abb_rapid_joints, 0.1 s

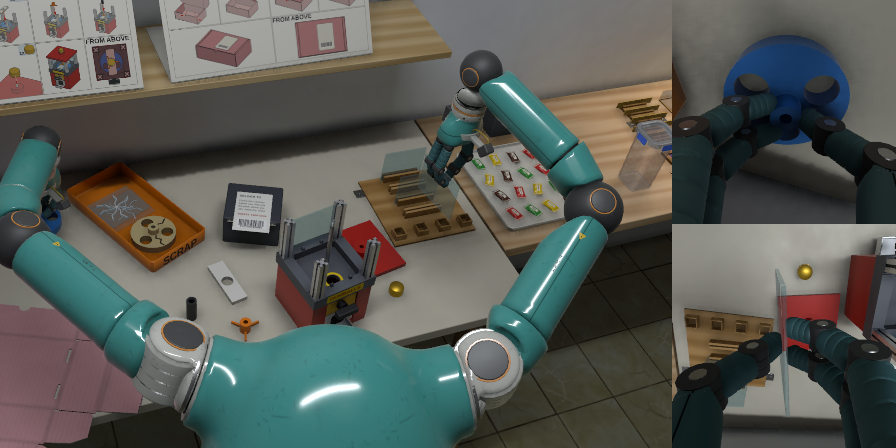R joints 138 72 -79 83 115 -107 -75, 535 -228 293, -3 6 -100, -52 85 7, 0, tips 0 -8 145, 12 7 146, -12 7 146. L joints 104 82 -87 59 93 -67 -40, 629 573 36, 19 20 -96, -74 67 -1, 11, tips 0 18 145, 12 -13 146, -12 -8 146. Torso joints 348. Base. Camera -631 142 1318, 70 -11 -70, -3 -99 12
T_ROB_R: MoveAbsJ [138.2,71.6,-78.9,82.7,114.9,-106.9,-75.3], vmax, fine, tool0;
T_ROB_R: g_MoveTo 0.0;
T_ROB_R: Set_thumb [0.0,-7.6,145.2];
T_ROB_R: Set_index [11.5,7.3,146.3];
T_ROB_R: Set_middle [-11.5,6.8,146.3];
T_ROB_L: MoveAbsJ [104.3,82.4,-87.1,58.6,93.4,-67.3,-40.0], vmax, fine, tool0;
T_ROB_L: g_MoveTo 11.4;
T_ROB_L: Set_thumb [0.0,18.0,145.4];
T_ROB_L: Set_index [11.5,-12.8,146.2];
T_ROB_L: Set_middle [-11.5,-8.2,146.2];
Set_torso [348.2];
Set_base [0.0,0.0,0.0];

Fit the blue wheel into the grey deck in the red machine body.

T_ROB_R: MoveAbsJ [138.2,71.7,-78.9,82.8,115.0,-106.9,-75.2], vmax, fine, tool0;
T_ROB_R: Set_thumb [0.0,7.4,138.1];
T_ROB_R: Set_index [11.5,-4.1,140.9];
T_ROB_R: Set_middle [-11.5,-7.0,139.5];
T_ROB_L: MoveAbsJ [104.9,87.7,-86.9,68.3,88.6,-63.0,-33.2], vmax, fine, tool0;
T_ROB_L: g_MoveTo 0.0;
T_ROB_L: Set_thumb [0.0,8.0,142.4];
T_ROB_L: Set_index [11.5,-4.8,144.2];
T_ROB_L: Set_middle [-11.5,-3.2,144.2];
Set_base [0.1,-0.2,0.0];
